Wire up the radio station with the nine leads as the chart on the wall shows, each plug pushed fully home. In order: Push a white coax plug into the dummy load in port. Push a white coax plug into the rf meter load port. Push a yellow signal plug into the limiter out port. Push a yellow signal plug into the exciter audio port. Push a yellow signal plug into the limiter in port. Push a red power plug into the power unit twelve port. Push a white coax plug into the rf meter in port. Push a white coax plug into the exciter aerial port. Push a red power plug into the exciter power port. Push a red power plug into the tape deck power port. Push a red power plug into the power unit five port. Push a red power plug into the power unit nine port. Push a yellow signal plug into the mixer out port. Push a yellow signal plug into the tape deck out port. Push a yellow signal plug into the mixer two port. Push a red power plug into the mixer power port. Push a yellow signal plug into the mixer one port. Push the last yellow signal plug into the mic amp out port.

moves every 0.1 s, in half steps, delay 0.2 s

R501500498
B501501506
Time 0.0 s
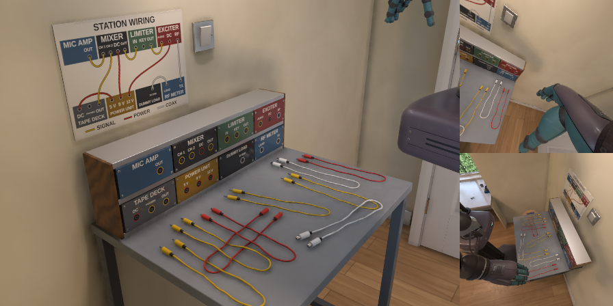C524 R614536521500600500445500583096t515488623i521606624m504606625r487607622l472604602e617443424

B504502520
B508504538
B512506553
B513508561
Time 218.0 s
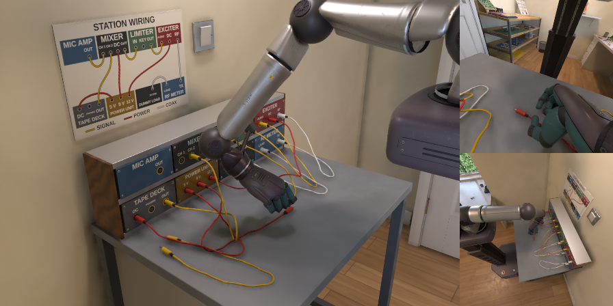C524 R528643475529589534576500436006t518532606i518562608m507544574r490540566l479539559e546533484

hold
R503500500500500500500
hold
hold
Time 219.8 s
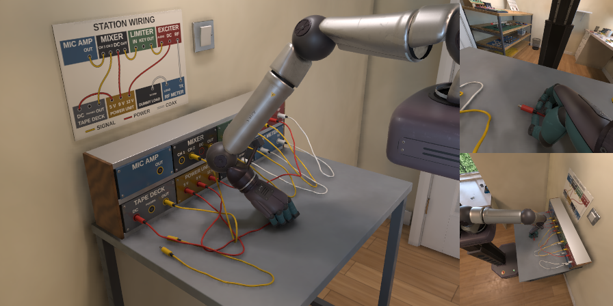C524 R532652478531589533573500431001t518535606i518558607m507544574r490540566l479539559e548540485

Rt500502500i501496500
Rt500498500i499500500
Rt501506496i501494496m500500499r500500499l500500499
Rt502515491i503486491m500500497r500500497l500500497
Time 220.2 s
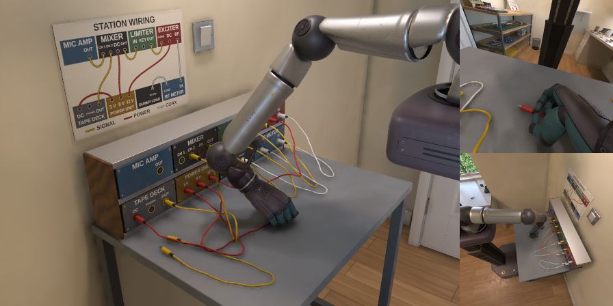C524 R532653478531589533573500431000t518536606i519555608m507544574r490540566l479539559e548540485

Rt502520487i504482487
Rt502515492i503486491m500500497r500500497
Rt501511495i502489494m500500497r500500497l501501498
Rt501508497i502492496m500500497l501501498
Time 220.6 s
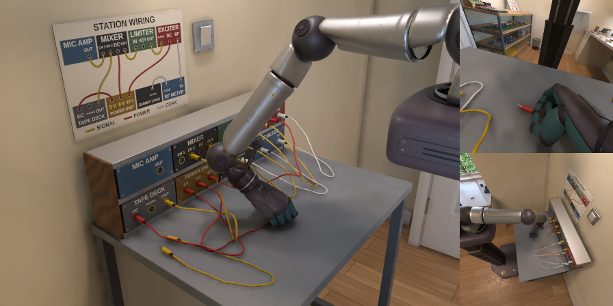C524 R532653478531589533573500431000t518538605i519554607m507544571r491540563l479539557e548540485

Rt501509496i502491495m500500497r500500497l501501498
Rm500500497r500500497l500500498
Rt501510495i499490494m500500497l500500498
Rt501513493i497490494m500500497r499501497l500500498
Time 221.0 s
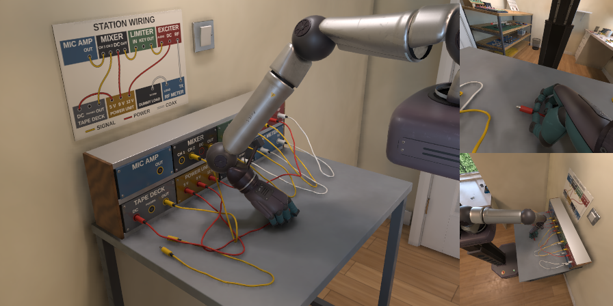C524 R532653478531589533573500431000t518538606i524553608m507544568r491540560l479540554e548540485

Rt502513493i499489493m500500497l500501498
R501502498i503488493m500501498
R501500498t502514492i502487492r500502500
R501482498i503487492m500500501
